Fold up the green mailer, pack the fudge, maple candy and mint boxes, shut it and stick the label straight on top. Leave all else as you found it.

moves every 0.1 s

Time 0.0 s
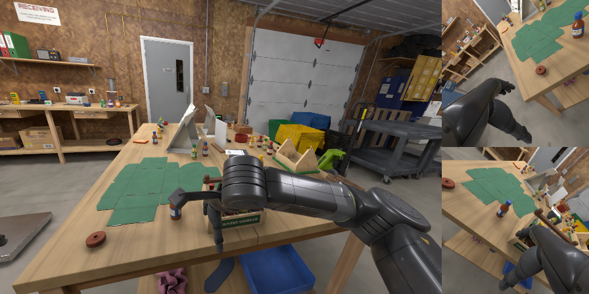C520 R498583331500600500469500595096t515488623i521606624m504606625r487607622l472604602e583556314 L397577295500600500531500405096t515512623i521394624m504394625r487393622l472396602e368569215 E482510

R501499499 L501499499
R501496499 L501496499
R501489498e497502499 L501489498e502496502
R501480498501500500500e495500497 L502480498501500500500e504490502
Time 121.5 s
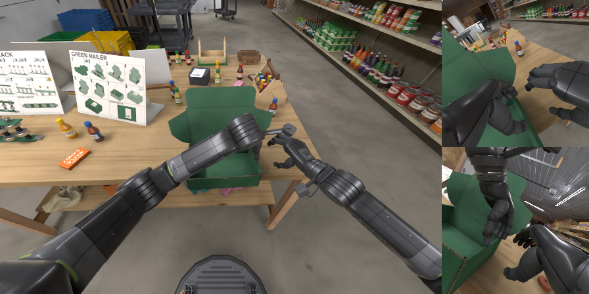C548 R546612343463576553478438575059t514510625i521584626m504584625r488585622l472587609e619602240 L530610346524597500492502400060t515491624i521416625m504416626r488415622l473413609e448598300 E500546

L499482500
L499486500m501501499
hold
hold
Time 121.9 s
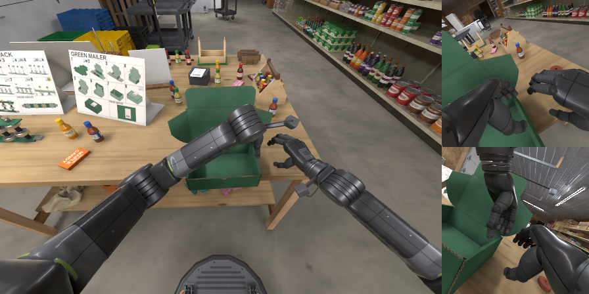C548 R546611343463576553478438575059t514510625i521584626m504584625r488585622l472587609e618602240 L530605346524597499492500400060t515491624i521416625m504415626r488415622l473413609e449595301 E500546

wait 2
L499499499
R499499499 L499499498
hold
R498499499
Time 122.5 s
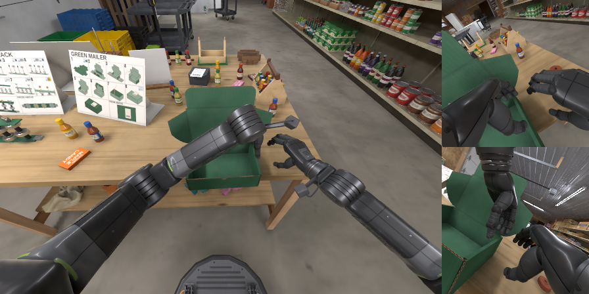C548 R546611343463576553478438575059t514510625i521584626m504584625r488585622l472587609e618602240 L530605345524597498492500400060t515491624i521416625m504416626r488415622l473413609e449596301 E500546

hold
hold
hold
R517485493498500499500t501494500i500506500m500505500r500505500l501502500 L480497496507496504500
R533472486495499498500t501488500i500511500m500511500r500511500l501507498 L461496492514493509500e474501500
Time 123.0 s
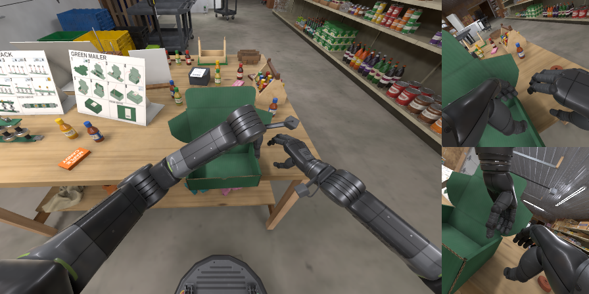C548 R548610342463577552478438576062t515509625i521585626m504585625r488586622l473588609e620600239 L528605345522598501494503400060t515491624i521416625m504416626r488415622l473413609e447596301 E500546

R535470482487496494500t500488500i500512500m500512500r500512500l500509497 L451499490517491511500e466502499
R525479482479494491500l499508497 L452505491517491512500e467503497
R522485485474495488500 L455515495515491511500e469506493
R521489486474495488500 L460522498513493510500
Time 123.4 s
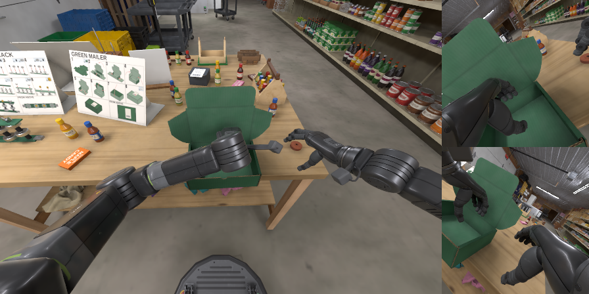C548 R560601335470591530468461586085t515497625i521597626m504597625r488598622l472597606e635566241 L509607343505596526504526403060t515491624i521416625m504416626r488415622l473413609e434597300 E500546

R519490485473494489500 L472532502509495507500
R518490483472493489500 L484541506505497504500
R512492487479494492500 L494536511
L497522514e496503497
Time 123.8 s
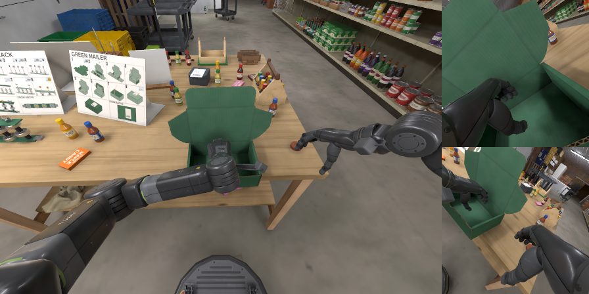C548 R568598328483598496458497591086t515497625i521597626m504597625r488598622l472598606e634566247 L501621345497594534507534406060t515491624i521416625m504416626r488415622l473413609e427603295 E500546

R499499498497499499500 L498509517e498497503
R498499499 L497503520e499495505
L497501523e501494504
L497499525m500500499e502493505
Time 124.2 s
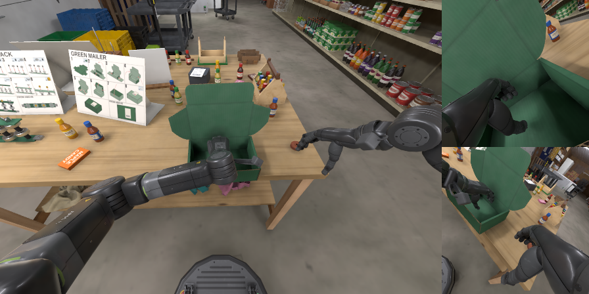C548 R568598327484598493457500590086t515497625i521597626m504597625r488598622l472598606e634566248 L500624353497594534507534406060t515491624i521416625m504416626r488415622l473413609e426601296 E500546

L498498526501500500500e503493506
L498499526e503494506
L498499527m500499500
L497499527
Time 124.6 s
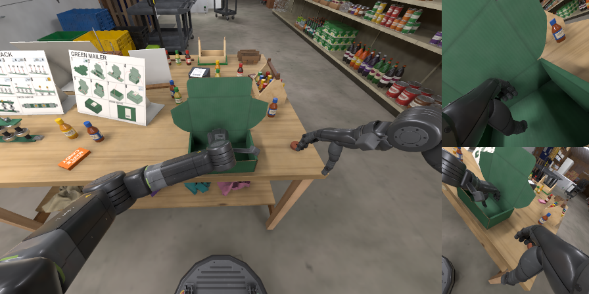C548 R568598327484598493457500590086t515497625i521597626m504597625r488598622l472598606e634567248 L500624364497594534506534406060t515491624i521416625m504416625r488415622l473413609e428598298 E500546

L497499526
L497498524
L499486509
L500469488e497490506
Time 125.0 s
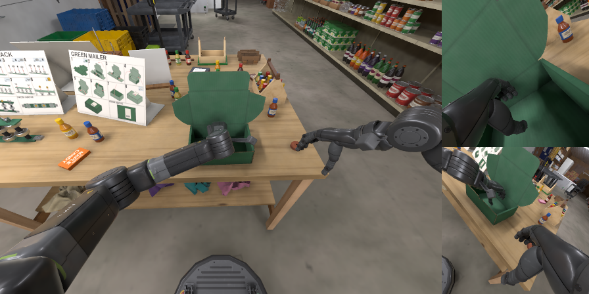C548 R568598327484598493457500590086t515497625i521597626m504597625r488598622l472598606e634567248 L499623372497594534507534406060t515491624i521416625m504416625r488415622l473413609e429596300 E500546

L501454475e496486508
L500446476e499482510
L500459485e502486508
L500479493
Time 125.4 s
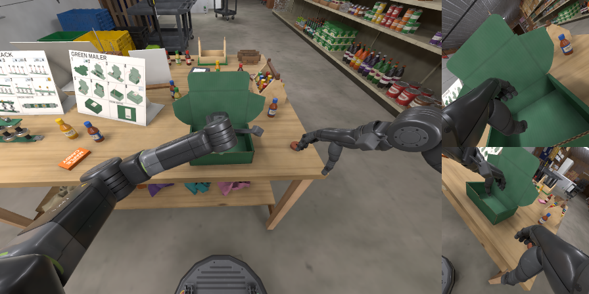C548 R568598327484598493457499590086t515497625i521597626m504597625r488598622l472598606e634567248 L500605365498594535506535407060t515491624i521416625m504415625r488415622l473413609e429590303 E500546

hold
hold
hold
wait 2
R499498499
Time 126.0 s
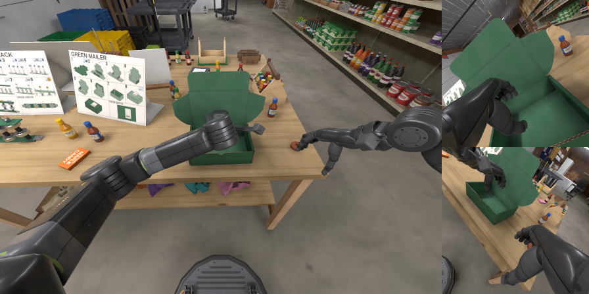C548 R568598327484598493457500590086t515497625i521597626m504597625r488598622l472598606e634567248 L500604364497594534506535406060t515491624i521416625m504415625r488415622l473413609e429590303 E500546

hold
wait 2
L479495489497504499500t500504500i500496500m500496500r500496500l500496499
L458491479494508498500t500508500i500492500m500492500r500492500l499493498
L445489473492511497500e438496481
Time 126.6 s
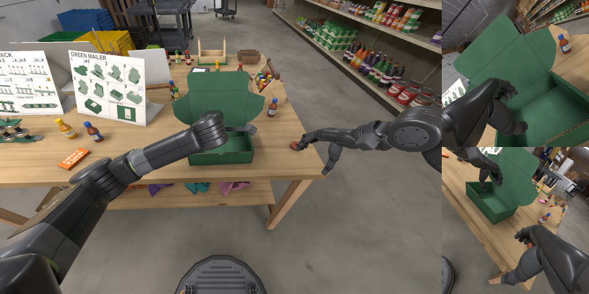C548 R568598327484598493457500590086t515497625i521597626m504597625r488598622l472598606e633566248 L492602360500595531502531405068t515494625i522412626m504412625r488411622l473409608e420590301 E500546

L445489472492511497500e439492477
L446489473492511498500l500499500e441489473
L447489473492511498500e443487467
L447489473491511498500e443483462
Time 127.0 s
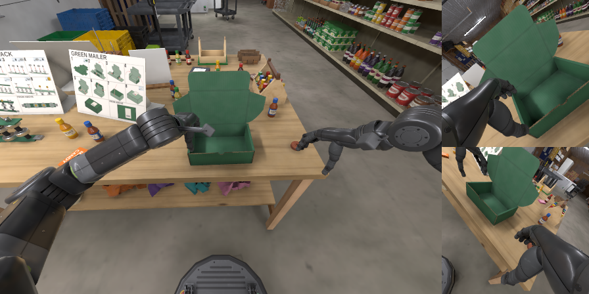C548 R569598327484598493457500590086t515497625i521597626m504597625r488598622l472598606e634566248 L473599350507598521489521403076t515499624i522408625m504408625r488407622l472406607e397586290 E500546

L446489473491511498500
L446489473492511498500
L446490473492511498500
L447490473492511498500
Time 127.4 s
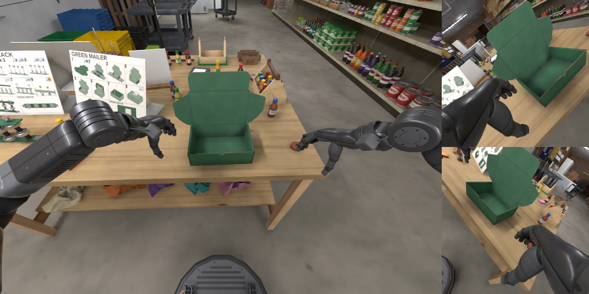C548 R569598327484598493457500590086t515497625i521597626m504597625r488598622l472598606e634566248 L452595339512599508475511404076t515499624i522408625m504408625r488407622l472406608e377578272 E500546

L447489473491511497500
L448489474491511497500
L451490476492510498500
L468493484495507499500
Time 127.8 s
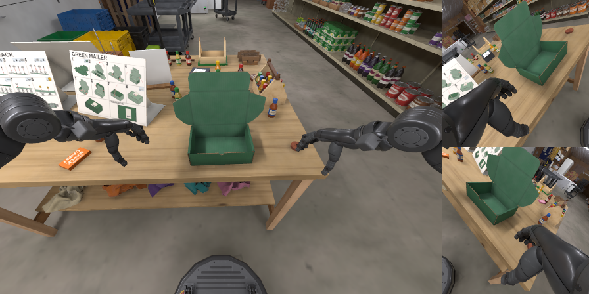C548 R569598327484598493457499590086t515497625i521597626m504597625r488598622l472598606e634566248 L432591328515599495461502408076t515499624i522408625m504408625r488407622l472406608e365564251 E500546

hold
hold
hold
hold
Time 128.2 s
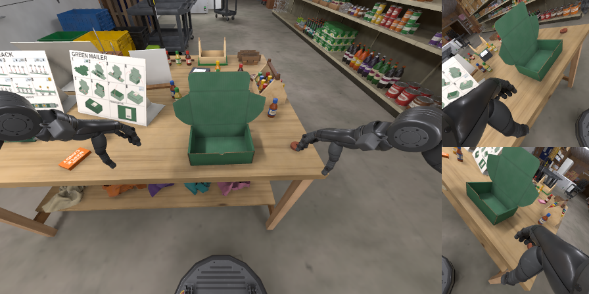C548 R569598327484598493457500590086t515497625i521597626m504597625r488598622l472598606e634566248 L429590326516599493458500409076t515499624i522408625m504408625r488407622l472406608e363561248 E500546

hold
hold
B499497502
B498492505
B497487509
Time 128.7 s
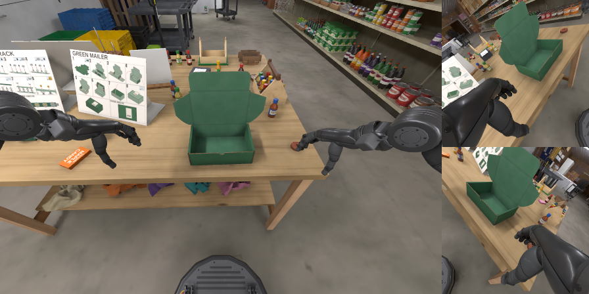C548 R569598327484598493457500590086t515497625i521597626m504597625r488598622l472598606e635566248 L429591326516598493458500409076t515499624i522408625m504408625r488407622l472406608e364561248 E500546

B497481512
B496475516
B494469519
B493465523
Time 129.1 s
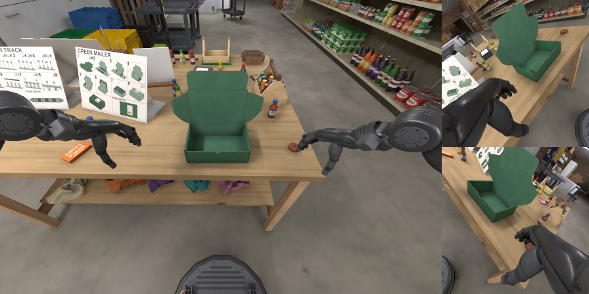C548 R569598327484598493457500590086t515497625i521597626m504597625r488598622l472598606e635566248 L429591326516598493458500409076t515499624i522408625m504408625r488407622l472406608e364561248 E500546

B492461526
B492455529
B491450532
B491446534
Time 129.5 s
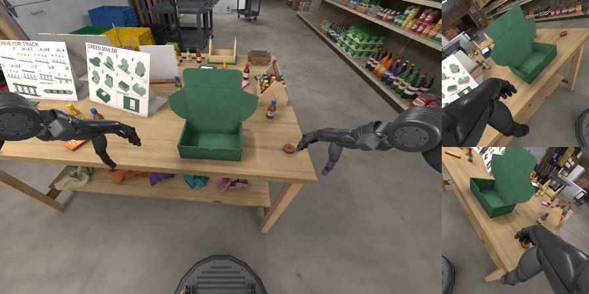C548 R569598327484598493457500590086t515497625i521597626m504597625r488598622l472598606e635566249 L429591326516598493458500409076t515499624i522408625m504408625r488407622l472406608e364561248 E500546

B490442537
B490439539
B489436542
B488433544
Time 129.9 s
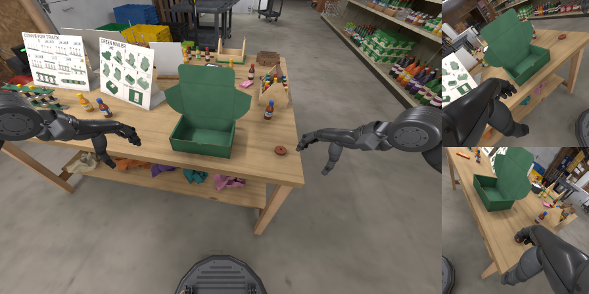C548 R569598327484598493457500590086t515497625i521597626m504597625r488598622l472598606e635566249 L429590326516599493458500409076t515499624i522408625m504408625r488407622l472406608e364561248 E500546

B488431544
B489430545
B488427547
B488427547
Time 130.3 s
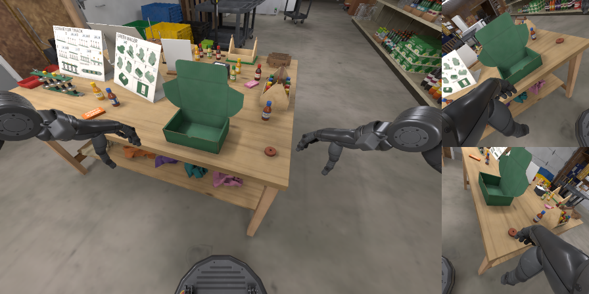C548 R569598327484598493457499590086t515497625i521597626m504597625r488598622l472598606e634566249 L429590326516599493458500409076t515499624i522408625m504408625r488407622l472406608e363561248 E500546

B488425548
B488425548
B487426548
B488427547
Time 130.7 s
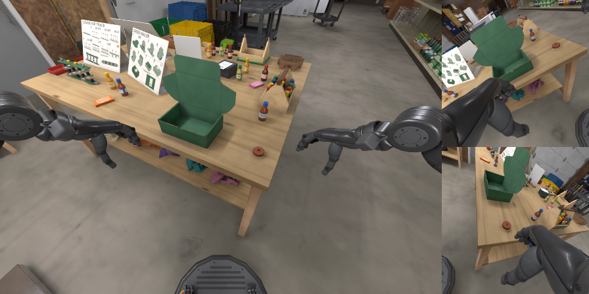C548 R569598327484598493457499590086t515497625i521597626m504597625r488598622l472598606e634566249 L429590326516599493458500409076t515499624i522408625m504408625r488407622l472406608e363561248 E500546

B488428547
B488431545
B488431545
B489434542
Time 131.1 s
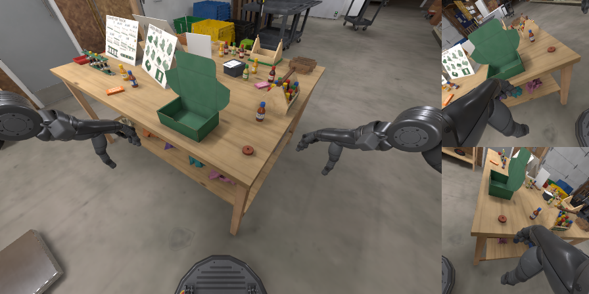C548 R569598327484598493457499590086t515497625i521597626m504597625r488598622l472598606e634566249 L429590326516599493458500409076t515499624i522408625m504408625r488407622l472406608e363561248 E500546

B490437540
B490439539
B490443537
B490447534
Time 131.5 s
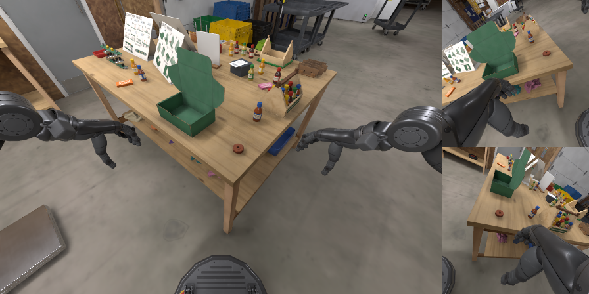C548 R569598327484598493457499590086t515497625i521597626m504597625r488598622l472598606e634566249 L429590326515599493458500409076t515499624i522408625m504408625r488407622l472406608e363561248 E500546

B491452531
B492457528
B493462525
B494467521
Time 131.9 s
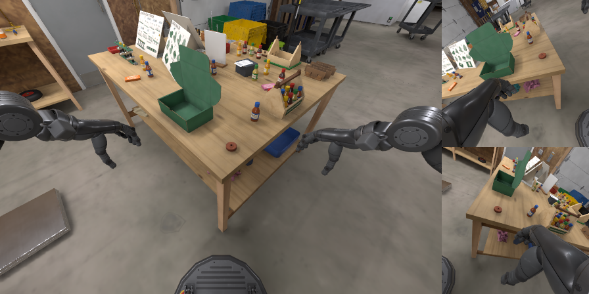C548 R568598327484598493457499590086t515497625i521597626m504597625r488598622l472598606e633567249 L429590326515599493458500409076t515499624i522408625m504408625r488407622l472406608e363561248 E500546

B495471518
B496477515
B496483512
B497488508
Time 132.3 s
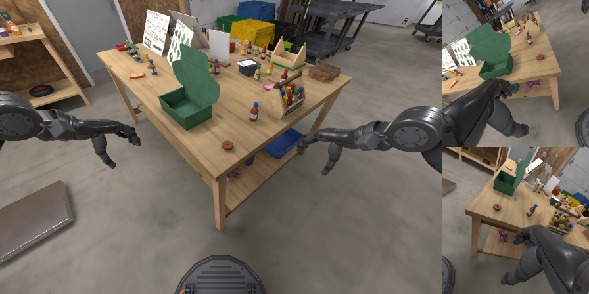C548 R568598327484598493457499590086t515497625i521597626m504597625r488598622l472598606e633566249 L429590326515599493458500409076t515499624i522408625m504408625r488407622l472406608e363561248 E500546

hold
B500497501
B501497502
B501493504
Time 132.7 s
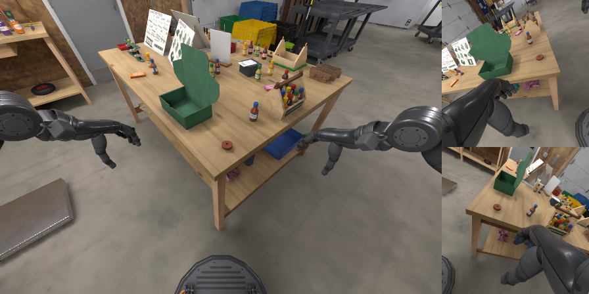C548 R569598327484598493457500590086t515497625i521597626m504597625r488598622l472598606e635566249 L429591326516599493458500409076t515499624i522408625m504408625r488407622l472406608e364561248 E500546

B501489506
B501484508
B502481510
B503477511
